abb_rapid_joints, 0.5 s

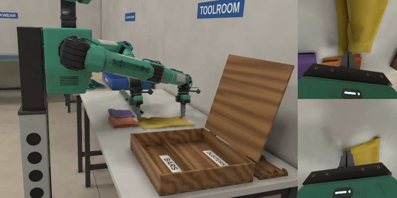R joints 76 -14 -94 29 77 -88 -133, 705 65 878, -5 -21 -98, -3 -98 21, 2. L joints 86 33 -119 122 63 -46 -85, 429 48 879, 6 -35 -94, -5 -94 35, 3. Torso joints 704. Base. Camera 34 -1453 1378, 28 93 -24, 96 -28 4
T_ROB_R: MoveAbsJ [75.5,-14.4,-94.3,28.7,77.2,-88.0,-132.9], vmax, fine, tool0;
T_ROB_R: g_MoveTo 1.8;
T_ROB_L: MoveAbsJ [86.1,33.4,-118.5,121.6,63.3,-46.2,-85.5], vmax, fine, tool0;
T_ROB_L: g_MoveTo 2.7;
Set_torso [704.2];
Set_base [0.0,0.0,0.0];

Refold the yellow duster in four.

T_ROB_R: MoveAbsJ [75.6,-13.9,-94.1,29.5,77.2,-87.8,-132.7], vmax, fine, tool0;
T_ROB_R: g_MoveTo 16.8;
T_ROB_L: MoveAbsJ [86.5,32.5,-118.7,121.2,64.7,-47.2,-85.6], vmax, fine, tool0;
T_ROB_L: g_MoveTo 8.7;
Set_base [0.1,0.0,0.0];
